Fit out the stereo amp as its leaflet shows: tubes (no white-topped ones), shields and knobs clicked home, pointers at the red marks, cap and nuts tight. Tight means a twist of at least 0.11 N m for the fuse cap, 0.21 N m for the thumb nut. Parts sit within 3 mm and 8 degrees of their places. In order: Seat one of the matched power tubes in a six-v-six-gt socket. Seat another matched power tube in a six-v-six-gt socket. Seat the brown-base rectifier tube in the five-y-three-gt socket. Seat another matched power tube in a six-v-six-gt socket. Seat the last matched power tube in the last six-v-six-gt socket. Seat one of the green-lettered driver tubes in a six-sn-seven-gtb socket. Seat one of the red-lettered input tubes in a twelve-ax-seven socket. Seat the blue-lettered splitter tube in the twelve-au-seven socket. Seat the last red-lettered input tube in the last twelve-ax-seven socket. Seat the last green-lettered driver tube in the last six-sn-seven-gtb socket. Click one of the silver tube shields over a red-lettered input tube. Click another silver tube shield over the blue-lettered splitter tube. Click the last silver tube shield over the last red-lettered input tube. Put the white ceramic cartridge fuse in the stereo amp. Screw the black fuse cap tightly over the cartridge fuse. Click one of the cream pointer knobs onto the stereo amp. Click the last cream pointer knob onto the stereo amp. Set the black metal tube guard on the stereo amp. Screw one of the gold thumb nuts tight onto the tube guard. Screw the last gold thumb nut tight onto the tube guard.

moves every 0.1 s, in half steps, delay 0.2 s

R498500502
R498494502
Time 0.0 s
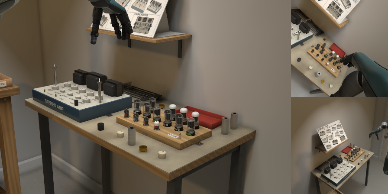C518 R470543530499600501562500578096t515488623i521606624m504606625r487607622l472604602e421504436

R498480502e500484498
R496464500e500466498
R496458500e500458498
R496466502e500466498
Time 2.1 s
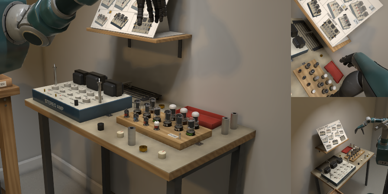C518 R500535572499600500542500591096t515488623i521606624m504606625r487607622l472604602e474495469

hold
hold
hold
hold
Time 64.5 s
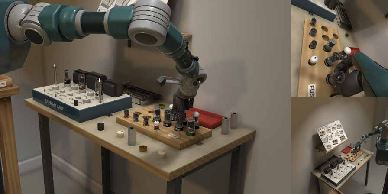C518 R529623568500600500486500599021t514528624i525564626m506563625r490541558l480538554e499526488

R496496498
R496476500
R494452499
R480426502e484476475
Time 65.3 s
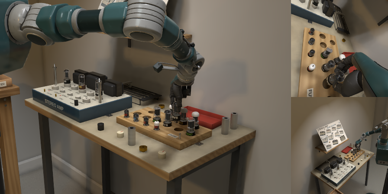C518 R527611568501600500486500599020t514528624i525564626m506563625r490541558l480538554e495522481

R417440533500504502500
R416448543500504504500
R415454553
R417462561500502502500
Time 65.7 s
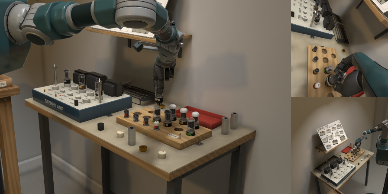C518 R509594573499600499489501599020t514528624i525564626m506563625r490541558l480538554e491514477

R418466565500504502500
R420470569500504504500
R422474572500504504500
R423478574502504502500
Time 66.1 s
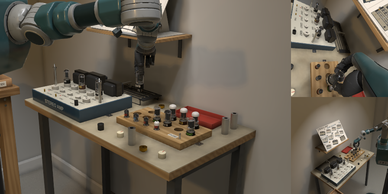C518 R491585585498600499491501600020t514528624i525564626m506563625r490541558l480538554e494516482

R425480576502504502500
R425482578500504502500e531612613
R425484578500504502500
R425486578
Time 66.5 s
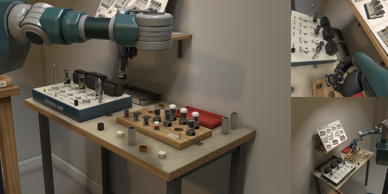C518 R475580600496600499494500600020t514528624i525564626m506563625r490541558l480538554e503536498

R425490578500504500500
R427490578
R427492580500502500500
R427496580500504500500
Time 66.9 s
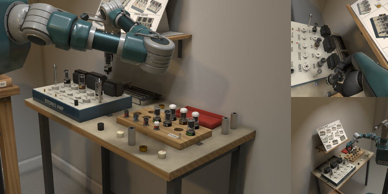C518 R460577617496600499497501600020t514528624i525564626m506563625r490541558l480538554e505555527

R429500580
R431506580502502500500
R431510580502504500500
R433518581500504498500
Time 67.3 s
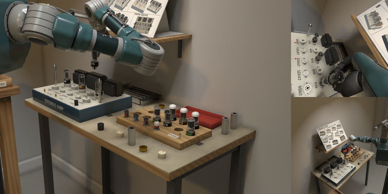C518 R444576635496600499499501600020t514528624i525564626m506563625r490541558l480538554e497562554

R433526581500504496500
R437534579
R441542577502504496500
R448552572502504496500e445508552
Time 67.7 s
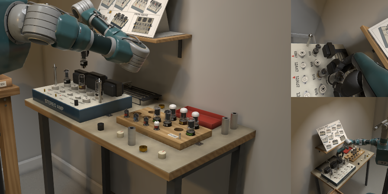C518 R430580653497600498502502600020t514528624i525564626m506563625r490541558l480538554e485564573

R452558564500502496500
R466556545500502496500
R480550526502502498500
R491530511
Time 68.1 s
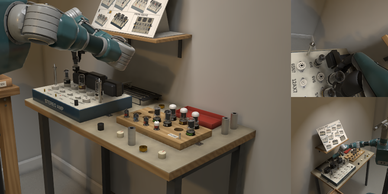C518 R420589667499600498504502600020t514528624i525564626m506563625r490541558l480538554e472566585

hold
hold
R498500498
hold
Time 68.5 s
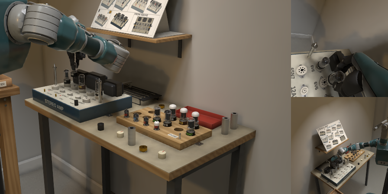C518 R416597672500600499505501600020t514528624i525564626m506563625r490541558l480538554e469569586

hold
hold
R498500498
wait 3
R496518498500508500500
R498534496502514500500
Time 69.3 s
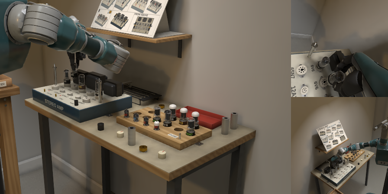C518 R416597672500600499505501600020t514528624i525564626m506563625r490541558l480538554e469569586

R496536496502512500500
R498526498
R498516500
R498510500
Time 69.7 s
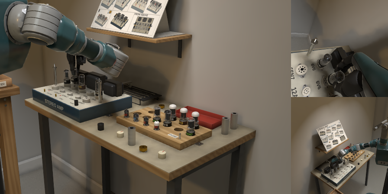C518 R416604672500600500512500599020t514528624i525564626m506563625r490541558l480538554e468573585

hold
R496502498
hold
R496504498
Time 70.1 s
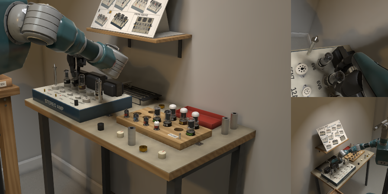C518 R416605672500600500512500599020t514528624i525564626m506563625r490541558l480538554e467574584

R498506498
R498508498
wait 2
R498504500
R500502500
R498502500
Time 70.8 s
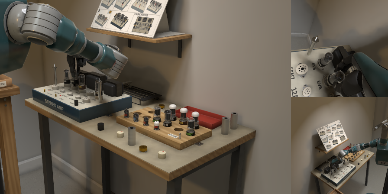C518 R416606672500600501512499599020t514528624i525564626m506563625r490541558l480538554e467574584

hold
R496502500
R496502498
hold
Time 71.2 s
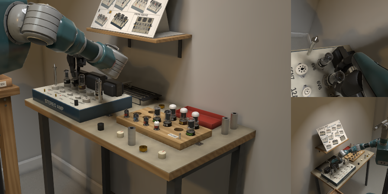C518 R416605672500600500512500599020t514528624i525564626m506563625r490541558l480538554e467574585

R496502496
R498502496
hold
R500502498
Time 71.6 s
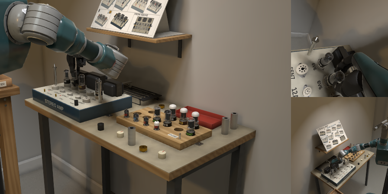C518 R416605672500600500512500599020t514528624i525564626m506563625r490541558l480538554e467574584

hold
R500502500
hold
R496502500
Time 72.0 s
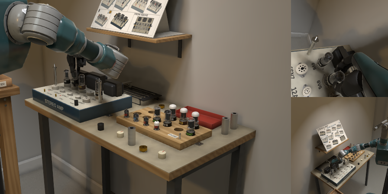C518 R416605672500600500512500599020t514528624i525564626m506563625r490541558l480538554e468574584

R496504500
R496506498
R496508498
hold
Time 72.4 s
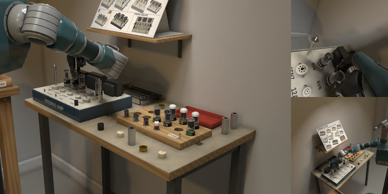C518 R416606672500600500512500599020t514528624i525564626m506563625r490541558l480538554e467574584

hold
hold
R500504500
R502502500
R500502500500496500500
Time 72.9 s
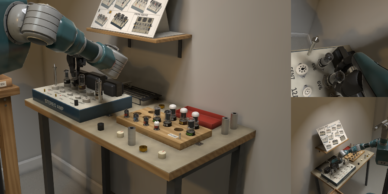C518 R416606672500600501512499599020t514528624i525564626m506563624r490541558l480538554e467574584

R496502500
R494502499500504500500
R492502497500510500500
R494502496500500500500
